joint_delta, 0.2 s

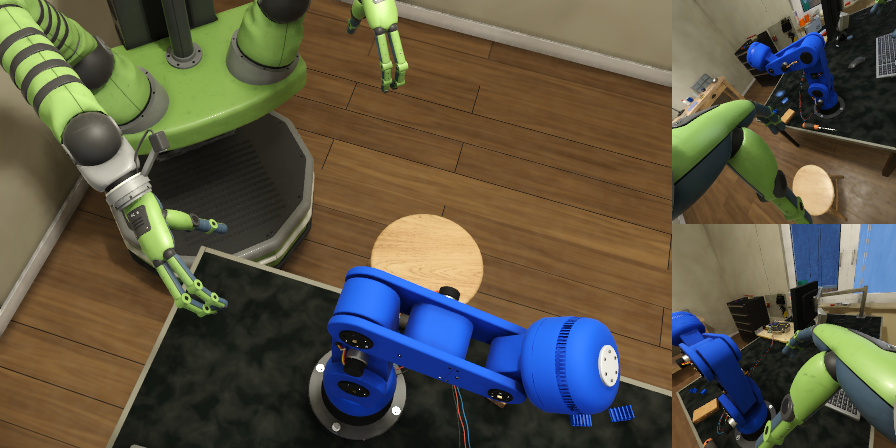R joints -7 15 3 83 -16 26 46, 753 -189 408, 39 57 -72, 90 -41 15, 118, tips 15 -28 141, 23 110 144, 6 110 144. L joints -17 -1 13 87 -35 70 28, 518 190 446, 0 0 -100, -100 0 0, 118, tips 15 27 141, 23 -110 144, 6 -110 144. Torso joints 290. Camera 1250 -287 1389, -43 25 -87, 45 89 4

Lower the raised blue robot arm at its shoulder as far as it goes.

R423523421535459377661500i500500500
